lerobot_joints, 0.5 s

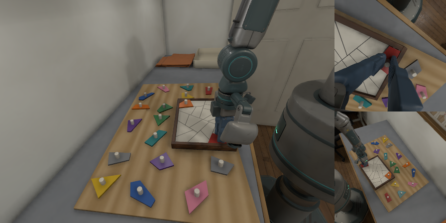R joints -38 30 137 7 12 -6, 314 229 46, -1 3 -100, -60 80 3, 12. Torso joints 174. Base. Camera 222 606 428, 52 -62 -59, -80 -59 -8
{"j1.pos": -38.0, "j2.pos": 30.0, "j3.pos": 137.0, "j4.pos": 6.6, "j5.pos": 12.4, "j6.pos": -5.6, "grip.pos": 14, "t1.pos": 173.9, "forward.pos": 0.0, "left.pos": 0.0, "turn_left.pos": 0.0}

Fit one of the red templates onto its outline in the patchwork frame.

{"j1.pos": -38.1, "j2.pos": 30.2, "j3.pos": 136.9, "j4.pos": 6.6, "j5.pos": 12.3, "j6.pos": -5.5, "grip.pos": 30, "t1.pos": 173.9, "forward.pos": 0.2, "left.pos": -0.2, "turn_left.pos": 0.0}
